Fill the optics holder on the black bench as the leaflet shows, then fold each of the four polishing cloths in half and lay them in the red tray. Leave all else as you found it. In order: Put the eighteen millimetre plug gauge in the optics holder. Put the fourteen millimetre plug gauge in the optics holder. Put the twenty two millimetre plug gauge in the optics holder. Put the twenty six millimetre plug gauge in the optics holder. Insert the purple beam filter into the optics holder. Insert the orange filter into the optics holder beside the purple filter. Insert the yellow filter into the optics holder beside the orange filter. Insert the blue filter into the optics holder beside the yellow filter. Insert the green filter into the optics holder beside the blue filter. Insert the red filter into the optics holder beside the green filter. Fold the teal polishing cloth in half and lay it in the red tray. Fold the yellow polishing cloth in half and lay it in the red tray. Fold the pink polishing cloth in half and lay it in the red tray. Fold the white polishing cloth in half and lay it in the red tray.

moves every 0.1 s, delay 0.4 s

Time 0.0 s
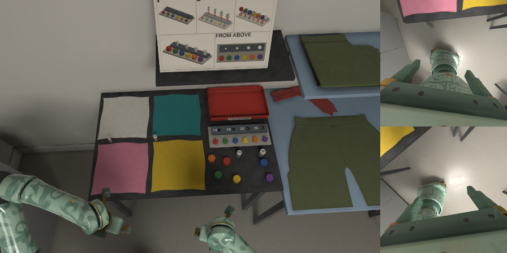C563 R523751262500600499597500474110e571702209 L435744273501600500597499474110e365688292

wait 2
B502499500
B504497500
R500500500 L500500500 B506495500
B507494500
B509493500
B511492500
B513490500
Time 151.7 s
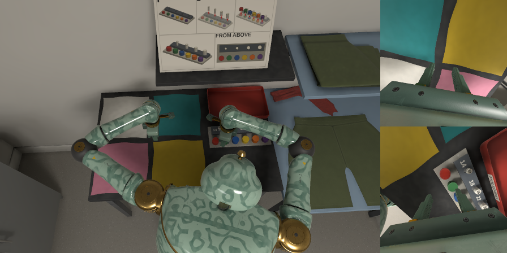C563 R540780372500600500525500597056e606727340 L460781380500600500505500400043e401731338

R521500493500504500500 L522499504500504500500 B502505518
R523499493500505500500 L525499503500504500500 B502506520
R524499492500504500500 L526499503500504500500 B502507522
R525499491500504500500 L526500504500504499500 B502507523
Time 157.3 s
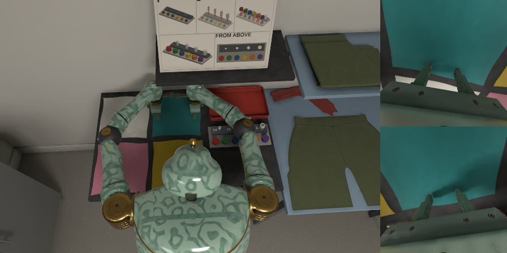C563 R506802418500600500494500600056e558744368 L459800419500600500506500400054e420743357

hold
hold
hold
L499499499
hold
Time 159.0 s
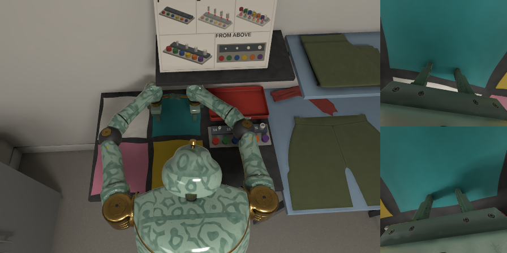C563 R506803418500600500494500600056e558745367 L459802418500600500506500400054e420744357

hold
hold
R500502500501500500500
R500502500501500500490 L500502499500500500493
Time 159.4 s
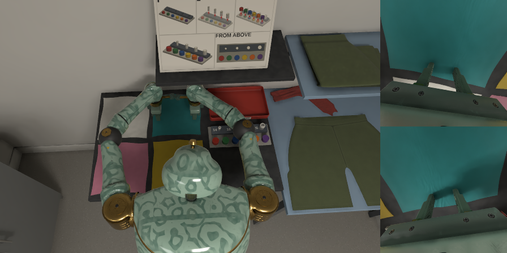C563 R506803418500600500495500600046e558745367 L459802418500600500506500400047e420744357

R501502500501500500490
hold
R501502501
R501502501500500500493 L500502500500500500492
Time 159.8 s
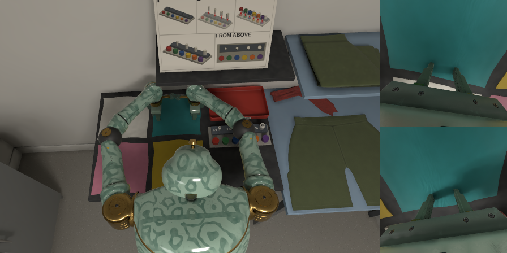C563 R506803418500600500494500600049e558745367 L459802418500600500506500400047e420744357

hold
hold
hold
R501502501501500499492 L500502500500500500492
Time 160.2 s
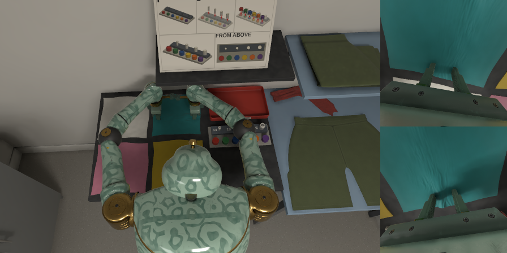C563 R506803418500600500494500600040e558745367 L459802418500600500506500400041e420744357

hold
hold
R500502501501500500493 L500502500500500500492
hold
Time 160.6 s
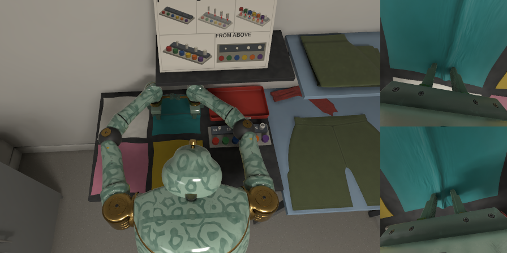C563 R506803418500600500494500600034e558745367 L459802418500600500506500400034e420744357

hold
R501502501500500500490 L499502500500500500493
hold
R500502501501500500503
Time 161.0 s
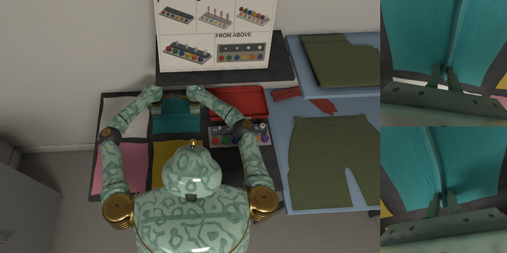C563 R506803418500600500494500600020e558745367 L459802418500600500506500400019e420744357

hold
R500502500500500500493 L500502500500500500494
R501502500500500500493
L499502500500500500503
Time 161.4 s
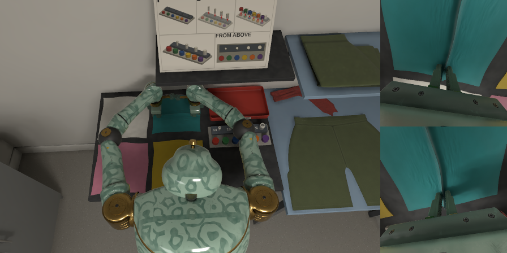C563 R506803418500600500494500600011e558745367 L459802418500600501506501400013e420744357

R500502500500500500504
hold
hold
R500502500500500500495 L500502500500500500495
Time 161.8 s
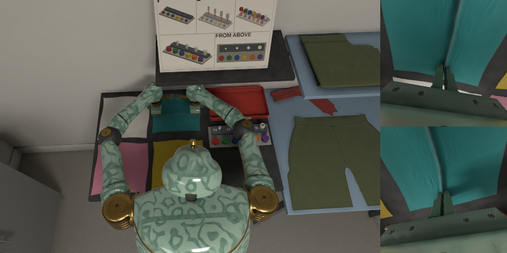C563 R506803418500600500494500600004e558745367 L459802418500600501506501400006e420744357

hold
hold
hold
hold
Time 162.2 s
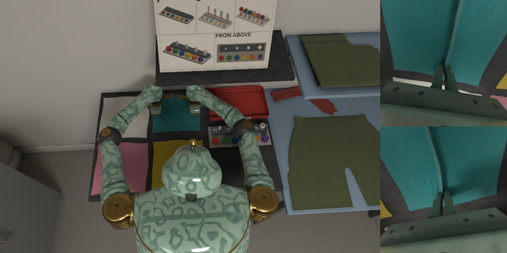C563 R506803418500600500494500600006e558745367 L459802418500600500506500400007e419744357

hold
R500502501503500500510 L500501501502500500510
R500501503505500500513 L500501502504500500509
R500501503 L499501502504500500500
R500502503501500500506 L499501503502500500504
R500502504 L499502504
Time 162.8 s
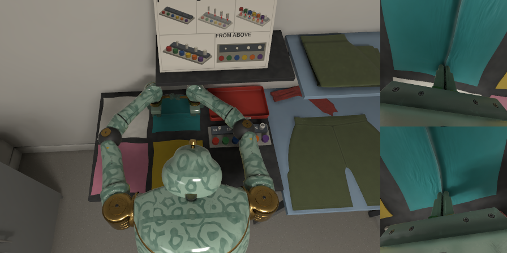C563 R506803419500600500494500600006e558745367 L459802418500600501506501400004e420744357

R500502504500500500506 L500502503500500501505
R500502505 L500502504
R500502504 L500502503
hold
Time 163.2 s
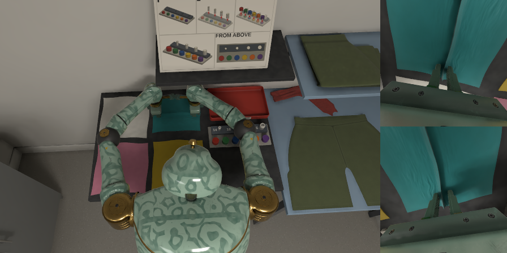C563 R506803420500600504494496600022e559745367 L459802419500600505506505400017e418745357

hold
hold
R501502502497500500500 L499502501497500500500
R501502501494500500494 L499502501494500499495
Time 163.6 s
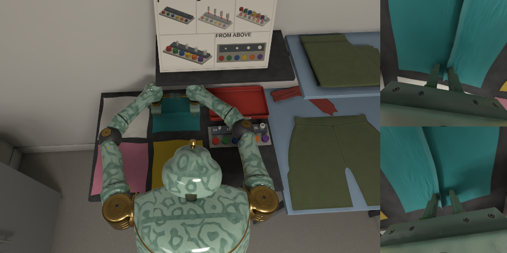C563 R506803421500600504494496600028e557745367 L459802420499600504507504400022e420745357

R500502500495500500500 L500502501495500499500
R500501498498500500490 L500501499498501500495
R500502496 L500501497
R501502496500500499492 L500502497500500500496
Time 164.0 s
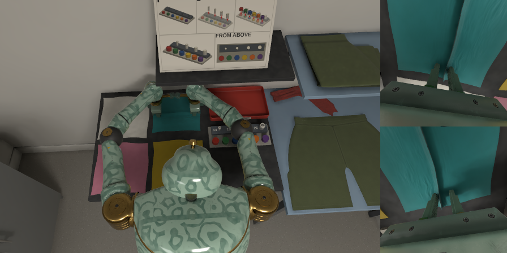C563 R506803422500600501494499600028e556745367 L458802420500600501507501400019e421744358

R501502495500500499491 L500502497
R501502495500500500496 L500501496500500500497
R500502495
R501502496 L499501497499500501495
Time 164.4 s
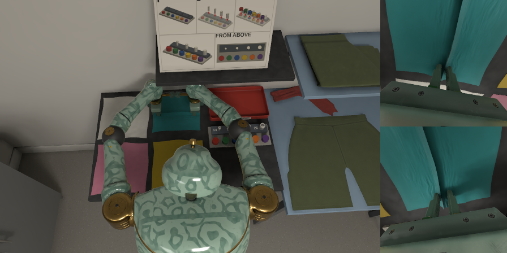C563 R506803421500600498494502600012e553744367 L459802420500600498506498400009e423744358

R501502495 L499501497
R501502495499500500495 L499501497
L499501497500500500500
hold
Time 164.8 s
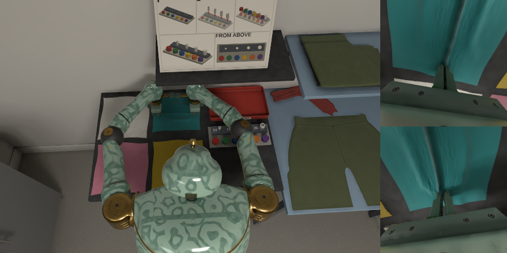C563 R506803420500600498494502600006e555745367 L459802419501600498506498400002e422744358

hold
hold
R501502500500500499510
R501502501500500499512
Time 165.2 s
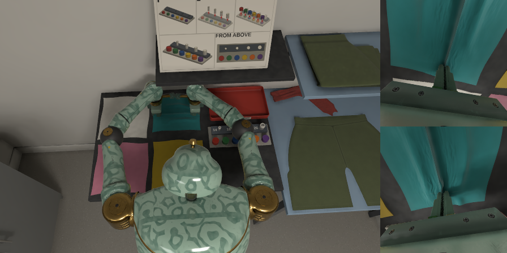C563 R506803419499600498495502600003e557745367 L459802419500600498506498400002e421744358

R501502502
R500502503499500500506
R500502504
R500502504500500500507
R501502504
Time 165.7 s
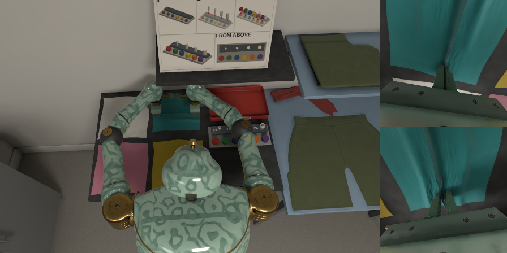C563 R506803419500600498495502600014e556745367 L459802418500600498506498400002e421744358

R501502504500500499507
R500501504
R500501504500500500507
R500501504
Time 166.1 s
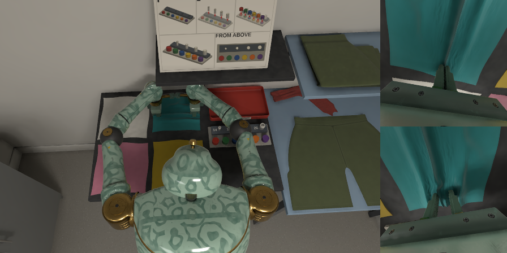C563 R506803420500600497494503600025e554745367 L459802418500600498506498400002e421744358

R501501504
hold
hold
hold
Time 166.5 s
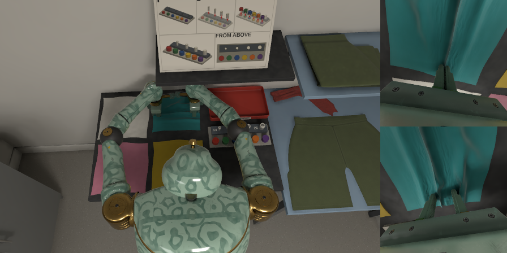C563 R506803422500600497494503600038e552744367 L459802418500600498506498400002e421744358

R500501501505500500500
R500501501509500500490
R501501498506500500490
R501502496502500500490
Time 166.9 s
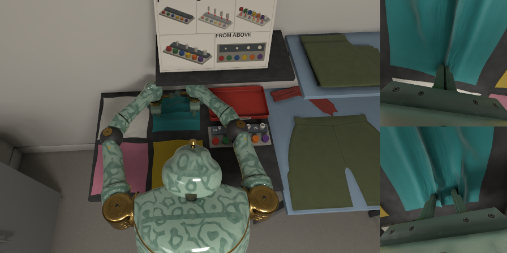C563 R506803423500600497494503600038e550744367 L459802418500600498506498400002e421744358

R500502496501500500495
R500502495500500500490
R500502495
R500502494500500500491
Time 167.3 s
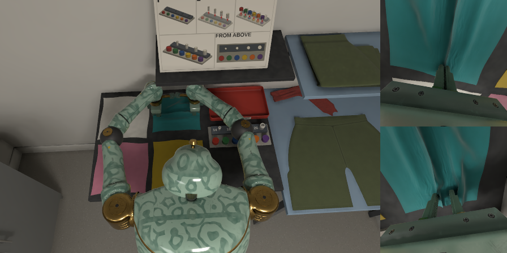C563 R506803423500600505494495600028e556745367 L459802418500600498506498400002e421744358

R500502495
R501503495
R501503495499500500495
R501503494
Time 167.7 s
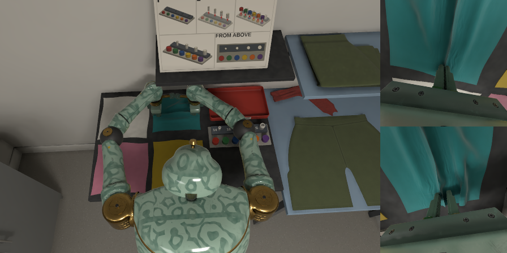C563 R506803421500600506495494600016e558745367 L459802418500600498506498400002e421744358

hold
hold
hold
R500503500496500500510
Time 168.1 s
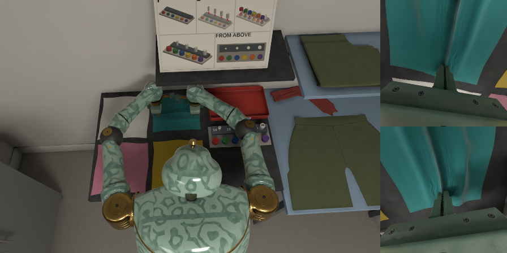C563 R506803420500600507494493600003e560745367 L459802418500600498506498400002e421744358

R500503501494500500514
R500503502495500500500
R500502502498500499507
R500502504
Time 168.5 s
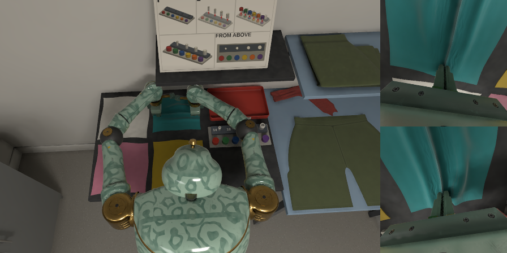C563 R506803419500600506494494600003e561746367 L459802418500600498506498400002e421744358

R500502504500500500507
R500502505
R500502504500500500507
R500502505
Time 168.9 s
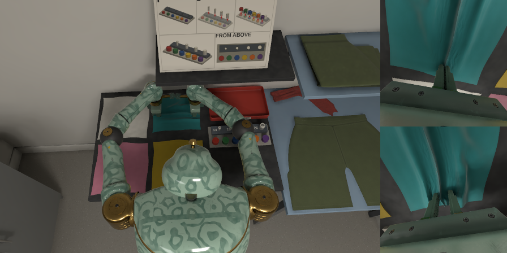C563 R506803420500600501494499600023e557745367 L459802418500600498506498400002e421744358

R500502504501500500497
R500500504
R500498502
R499496501
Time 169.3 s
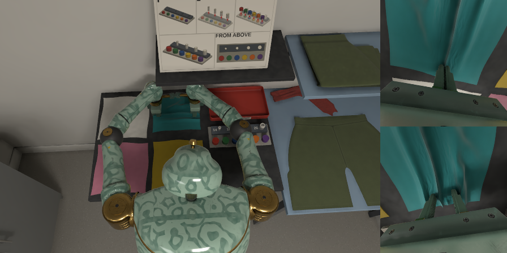C563 R506803421500600500494500600039e554745367 L459802418500600498506498400002e421744358

R500494500
R500495500
hold
R499500500500500500503
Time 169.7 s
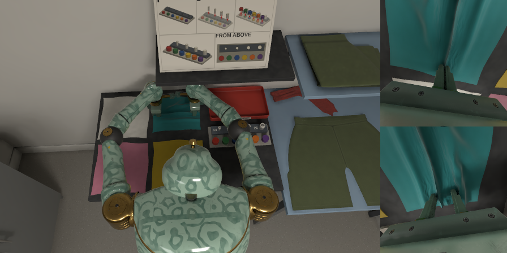C563 R506803423500600500494500600036e553744367 L459802418500600498506498400002e421744358

hold
hold
hold
R500497499
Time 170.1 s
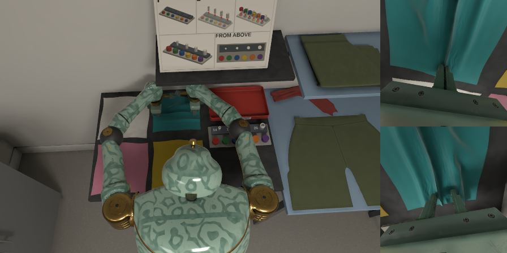C563 R506801423500600501494499600036e553744367 L459802418500600498506498400002e421744358

R500494499
R500492500499500500497
R500491499499500500489
R500493497
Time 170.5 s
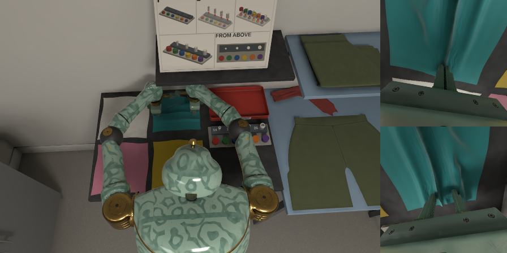C563 R506801423500600501494499600039e553744367 L459802418500600498506498400002e421744358

R500496495500500500489
R499499493
R499501491
R500505493
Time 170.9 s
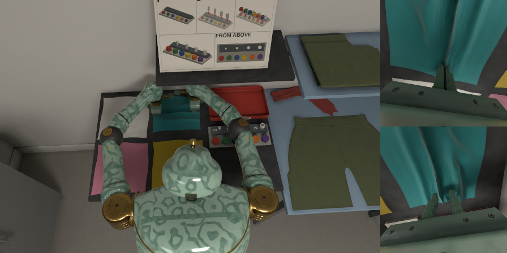C563 R506798422500600500494500600028e553742367 L459802418500600498506498400002e421744358

R500508497
R500508500
R500507500
R500506499
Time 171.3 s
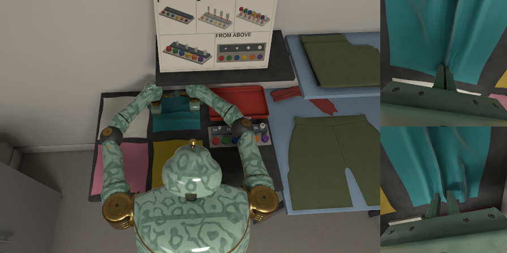C563 R506798420500600500494500600017e556743368 L459802418500600498506498400002e421744358

R499504499
hold
R500500500
hold
